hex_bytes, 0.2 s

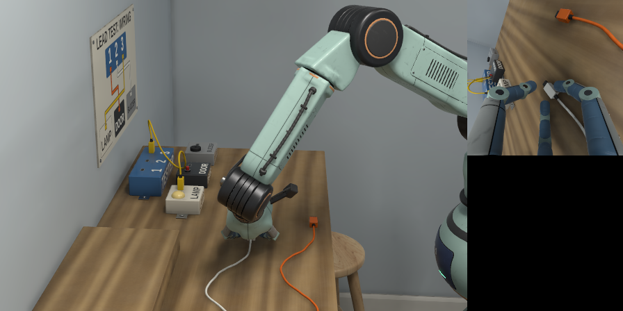R 39 674 1423, 7 61 79, -4 79 -61, 34, tips 0 -25 147, 21 13 147, -23 13 147. Base. Camera 1557, 0 34 94, 100 0 0

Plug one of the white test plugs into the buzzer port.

7FA847869812808802D568008247ED7CB7E17E682E7EB7ED800800800
